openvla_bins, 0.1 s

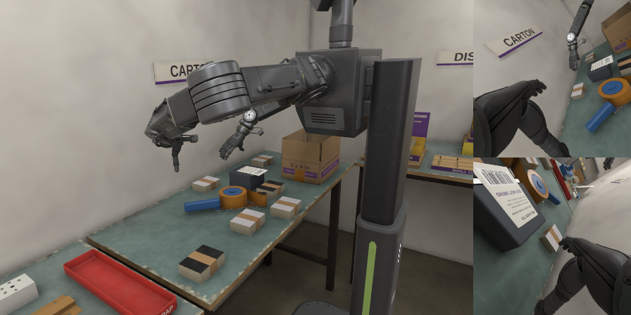R -14 -7 1446, -18 85 49, -61 30 -74, 81, tips 12 -31 89, 18 111 90, 3 110 91, -10 111 88, -26 105 70. L -181 2 950, 2 79 61, 7 61 -79, 81, tips 12 29 91, 18 -107 92, 3 -108 94, -11 -108 90, -25 -103 72. Base. Camera 531, -4 -95 -30

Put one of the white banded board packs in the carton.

114 136 115 128 128 128 255 128 128 128 128 128 128 128 128 128 128 128 128 128 128 128 128 128 128 128 128 128 255 128 128 128 128 128 128 128 128 128 128 128 128 128 128 128 128 128 128
